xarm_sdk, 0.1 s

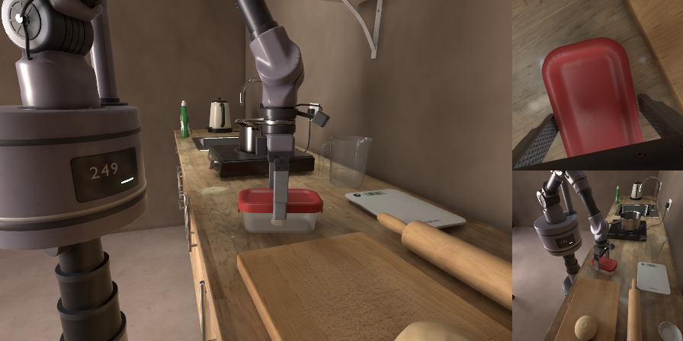R 483 142 966, 1 0 -100, 48 -87 0, 110. Camera 695 -360 1181, -45 86 -26, 88 47 1
arm.set_servo_cartesian([482.9, 142.5, 966.1, 179.9, -0.4, 29.0])
arm.set_gripper_position(850)

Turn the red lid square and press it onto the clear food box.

arm.set_servo_cartesian([482.5, 142.5, 991.1, 179.9, -0.4, 29.0])
